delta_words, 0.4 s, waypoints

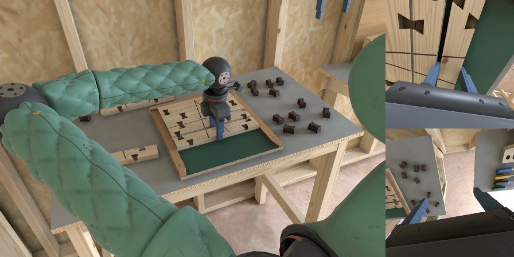R 463 362 1103, 0 100 0, 90 0 44, 110. L 37 611 781, -1 100 0, 34 0 -94, 44. Camera 641, -4 61 79, 100 6 0

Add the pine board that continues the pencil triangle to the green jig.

R right 1 L right 1 up 3 away 1 tipaway 0 open 15
